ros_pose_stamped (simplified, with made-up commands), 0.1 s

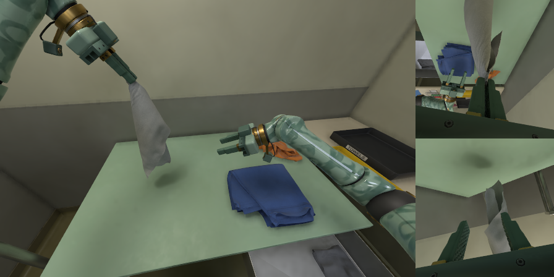R 511 -117 1077, 31 81 -49, -93 36 1, 51. L 585 145 1301, 13 -49 -86, 98 -6 18, 3. Base. Head -8 38. Camera 145 -12 1406, 78 -11 -62, -14 -99 0
right_pose: {position: {x: 0.5113, y: -0.1173, z: 1.0770}, orientation: {x: -0.487, y: 0.713, z: 0.287, w: 0.415}}
right_gripper: {position: 0.0508}
left_pose: {position: {x: 0.5846, y: 0.1452, z: 1.3009}, orientation: {x: 0.718, y: 0.645, z: -0.121, w: 0.232}}
left_gripper: {position: 0.0035}
base: {forward: 0.0000, left: 0.0000, turn_left: 0.000}
head: {pan: -0.140, tilt: 0.664}

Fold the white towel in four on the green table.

right_pose: {position: {x: 0.5125, y: -0.1164, z: 1.0708}, orientation: {x: -0.496, y: 0.704, z: 0.296, w: 0.412}}
left_pose: {position: {x: 0.5826, y: 0.1450, z: 1.2947}, orientation: {x: 0.764, y: 0.603, z: -0.099, w: 0.206}}
left_gripper: {position: 0.0041}
base: {forward: -0.0002, left: -0.0001, turn_left: 0.000}
